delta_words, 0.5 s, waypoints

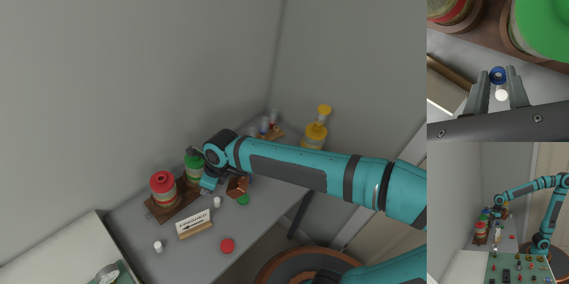R -39 736 477, -24 97 8, 31 0 95, 22. Camera 1595, -1 73 68, 100 2 0

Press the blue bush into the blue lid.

R right 57 up 100 away 112 ccw 5 close 22
